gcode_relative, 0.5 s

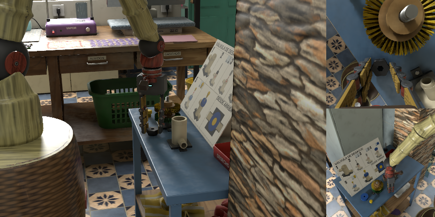R 430 359 29, -1 -1 -100, 91 -42 0, 40. Camera 229 -1057 588, 16 93 -33, 99 -17 -1

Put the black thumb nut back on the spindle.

G91 G1 X-0.2 Y0.4 Z32.3 A0.0 B0.0 C0.0 S27.8
